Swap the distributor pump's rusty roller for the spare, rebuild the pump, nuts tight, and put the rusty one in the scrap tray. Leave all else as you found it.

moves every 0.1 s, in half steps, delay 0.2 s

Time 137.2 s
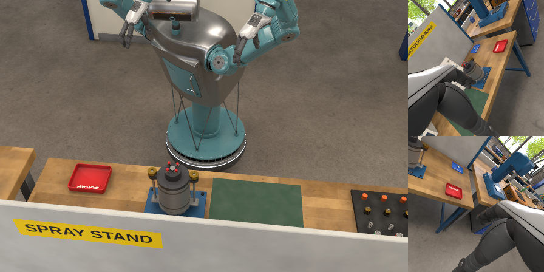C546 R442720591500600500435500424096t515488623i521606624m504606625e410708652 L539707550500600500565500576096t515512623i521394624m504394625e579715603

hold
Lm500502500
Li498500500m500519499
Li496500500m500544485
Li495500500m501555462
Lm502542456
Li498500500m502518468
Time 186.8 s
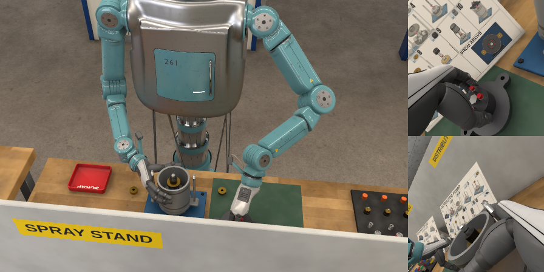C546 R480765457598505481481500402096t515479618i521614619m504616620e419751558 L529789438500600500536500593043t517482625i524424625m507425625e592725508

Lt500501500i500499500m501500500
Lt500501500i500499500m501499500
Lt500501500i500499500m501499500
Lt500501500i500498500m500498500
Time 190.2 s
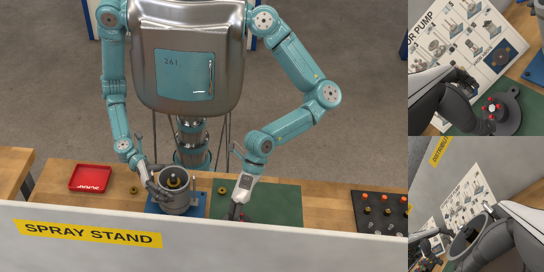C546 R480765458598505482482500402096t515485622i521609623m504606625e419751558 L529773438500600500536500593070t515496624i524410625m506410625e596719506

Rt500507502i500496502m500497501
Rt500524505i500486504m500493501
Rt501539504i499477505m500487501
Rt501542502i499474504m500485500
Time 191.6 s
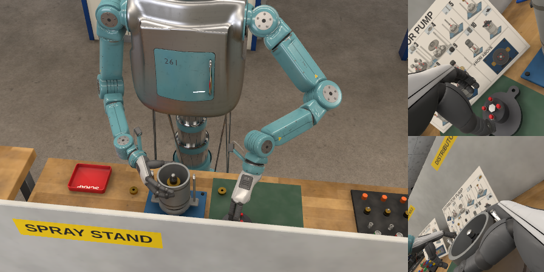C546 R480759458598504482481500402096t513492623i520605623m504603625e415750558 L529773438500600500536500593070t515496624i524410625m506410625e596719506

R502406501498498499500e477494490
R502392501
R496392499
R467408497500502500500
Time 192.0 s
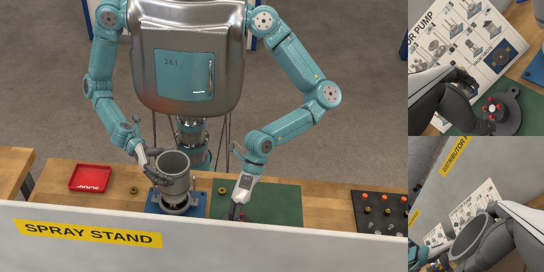C546 R480743458598504482482499402096t513492623i520605623m504603625e406748555 L529773438500600500536500593070t515496624i524410625m506410625e596719506

R435430495500504500500
R409460492 L499490502
R397488492501502498500 L499476502
R389502491498504499500e419464518 L498452499
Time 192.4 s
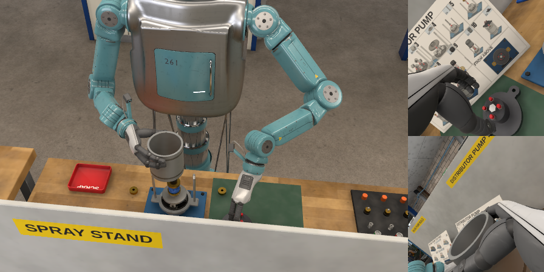C546 R473724457598504481481500402096t514492623i520605623m504603625e407748554 L529773438500600500536500593070t515496624i524410625m506410625e596719506

R388506493498504499500e434466522 L496432502t500497500i500503500m500502500
R391516493500504500500e457476522 L481416508t500494500i500506500m500505500
R399532492500504500500 L466414514t500494500m500505500
R423560495500504500500 L443428521t500495500i500505500m500505500
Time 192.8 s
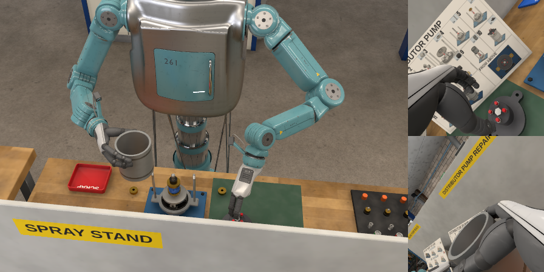C546 R453723455598504479479500402096t514492623i520605623m504603625e391741557 L529766438500600500536500593070t515496624i524410625m506410625e597716504

R448588497500504500500 L424450529t500496500i500505500m500505500
R476604499 L411472534t500491500m500504499e438514459
R493608499500504500500 L407488536t500499500i500501500m500501500
R500610500500504500500 L406498538t500492500i500504500m500504500
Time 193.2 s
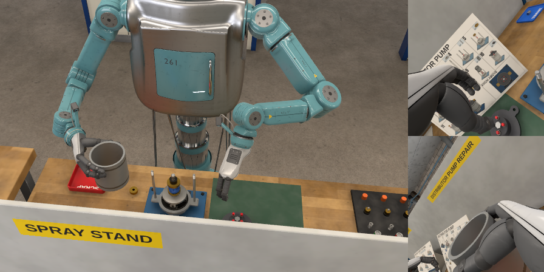C546 R433735454597504476476500403096t514492623i520605623m504603625e392742561 L517749442500600500536500593056t515489624i524418625m506417625e591715497

R502610501500504500500 L405500539t500502500i501500500m500501500
R502596501 L405500537i500499500
R502580501502502501500 L406502535i500498500m500499500
R500556500t504536502 L422520530
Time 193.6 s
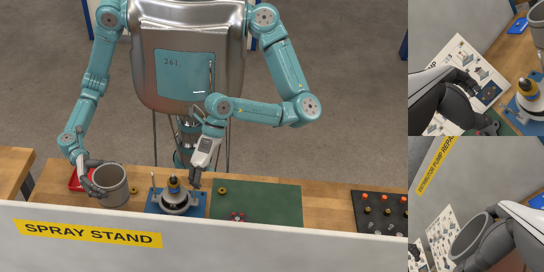C546 R431759454596503473473499404096t514492623i520605623m504603625e404747559 L497747451500600500536500593047t516483624i524421625m506421625e575720490

R500538500 L443540524e452516503
R500526500 L469542514
R503522500t503529503i500481504m500485501 L488532506
R502512501t501511502i500493502m500494501 L499518502
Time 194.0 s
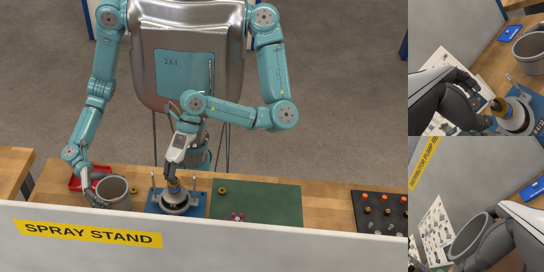C546 R431772454596503473473500404096t514492623i520605623m504603625e409749555 L482750456500600500536500593052t515486624i524419625m506420625e559724489

Rt499500500i500501500m500501500
Rt500499500m500501500
Rt500498500i500500501m500501500
Rt501499500i500500501m500502500
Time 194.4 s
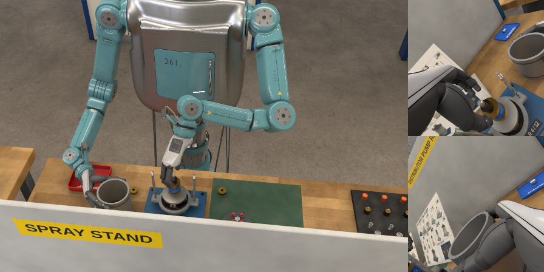C546 R432776454596503473473500404096t514491623i520607623m503604625e410749553 L479756457500600500536500593052t515486624i524419625m506420625e559726490

Rt501497499i501502499m501505498
Rt501493497i501504498m501510495
Rt501488493i502507495m501511493
Rt501492495i502508494m500507496
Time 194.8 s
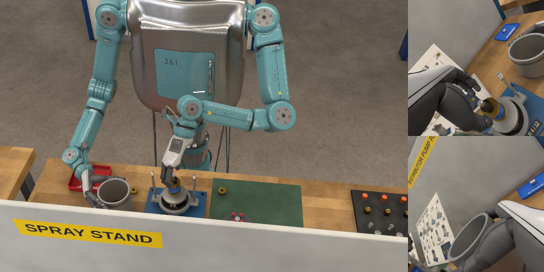C546 R431776454596504473473500404096t514486622i520611622m503607625e410749553 L479756457500600500536500593052t515486624i524419625m506420625e559726490

Rt500498498i502508493m500501499
Rt502501500i500501498
Rt502501501i500499501
Ri499497502
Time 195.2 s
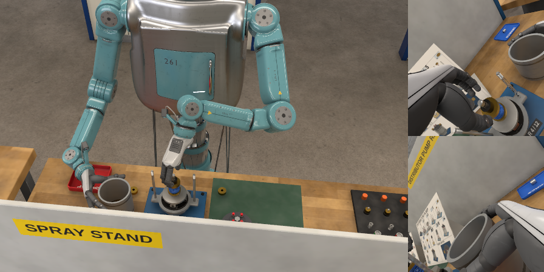C546 R432776454596504473473500404096t515476617i521616619m504617619e410749553 L479756457500600500536500593052t515486624i524419625m506420625e559726490

Rt500501500
Rt499501500
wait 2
Rt499500500
R494490501
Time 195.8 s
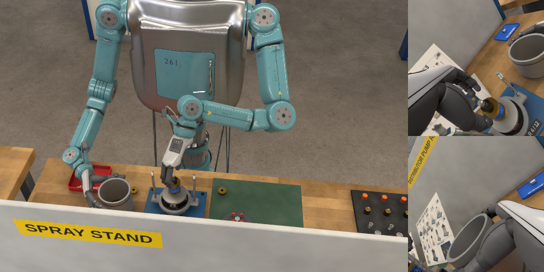C546 R432776454596504473473500404096t516479618i521615619m504615620e410749553 L479756457500600500536500593052t515486624i524419625m506420625e559726490

R488476503
R477456507
R470442509
R471446508
